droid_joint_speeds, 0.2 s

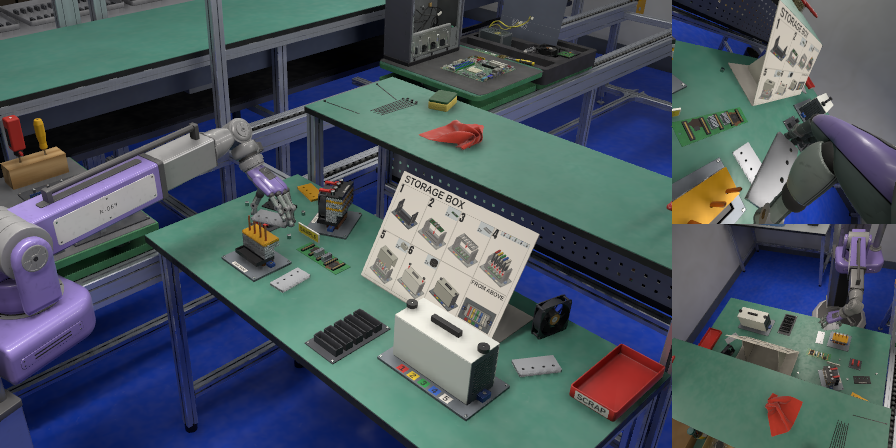R joints 6 92 143 -38 -91 74, 667 -179 177, -15 -2 -99, 11 -99 0, 93, tips 14 -10 122, 22 101 120, 4 103 123, -14 117 113, -30 105 96. Torso joints 662. Base. Camera -650 -1228 1165, 72 47 -52, 55 -84 0

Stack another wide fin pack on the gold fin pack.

[-0.18, 0.07, 0.108, 0.04, -0.55, 0.63, 0.12, 0.000, 0.000, 0.000, 0.000, 0.000, 0.000, 0.000, 0.000, 0.000, 0.000, 0.000, 0.000, 0.000, 0.000, 0.000, 0.000, 0.000, 0.000, 0.00]
